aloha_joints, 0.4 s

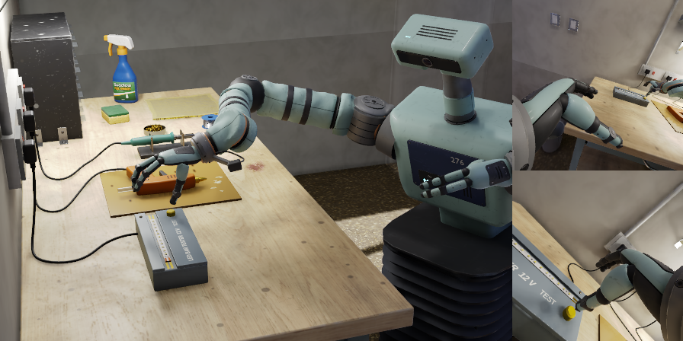R joints 108 75 -77 99 61 -86 107, 720 -308 984, 47 -20 -86, 79 -34 51, 70, tips 13 -2 105, 18 80 105, 4 81 105. L joints -15 104 59 135 106 -30 95, 455 165 1064, 10 -88 -46, -99 -7 -9, 81, tips 13 10 103, 18 -89 104, 3 -89 105. Torso joints 104. Camera 1464 753 1551, -64 -67 -38, -72 70 -1
[-0.266, 1.807, 1.027, 2.352, 1.843, -0.530, 1.666, 1.00, 0.013, 0.010, 0.103, 0.018, -0.089, 0.104, 0.003, -0.089, 0.105, 1.878, 1.314, -1.342, 1.724, 1.064, -1.495, 1.868, 0.87, 0.013, -0.002, 0.105, 0.018, 0.080, 0.105, 0.004, 0.081, 0.105, 0.104]

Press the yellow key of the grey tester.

[-0.266, 1.807, 1.027, 2.352, 1.843, -0.530, 1.667, 1.00, 0.013, 0.010, 0.103, 0.018, -0.089, 0.104, 0.003, -0.089, 0.105, 1.857, 1.310, -1.346, 1.730, 1.041, -1.488, 1.886, 0.88, 0.013, -0.003, 0.105, 0.018, 0.081, 0.105, 0.004, 0.081, 0.105, 0.104]
